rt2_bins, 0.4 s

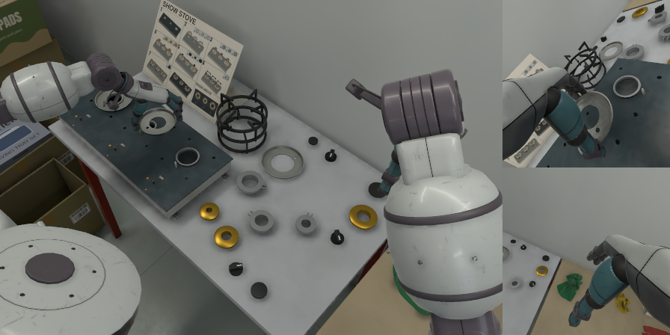R 717 -171 582, 0 0 -100, 100 0 0, 119, tips 21 -14 152, 30 130 154, 6 130 155. L 611 597 154, 4 4 -100, -95 33 -3, 114, tips 25 15 150, 30 -122 154, 8 -116 153. Base. Camera 188 -366 1183, 40 48 -78, 77 -63 1

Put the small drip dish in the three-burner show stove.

0 128 128 128 128 128 128 0 128 128 128 128 128 128 128 128 128 125 170 106 128 129 159 43 128 128 128 128 128 128 128 128 128 128 128 128
